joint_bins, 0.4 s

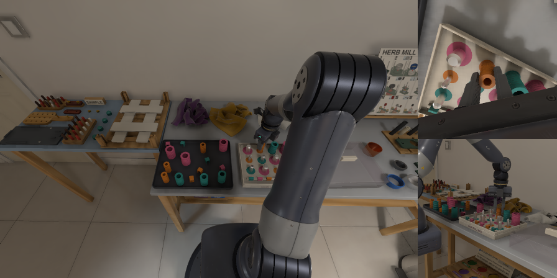R joints 11 36 92 0 52 -54, 487 -84 864, 0 0 -100, 68 -73 0, 24. Torso joints 451. Base. Head 0 50. Camera 18 153 1472, 64 0 -77, 0 -100 0

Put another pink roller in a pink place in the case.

128 126 127 128 130 128 90 128 128 128 128 128 128
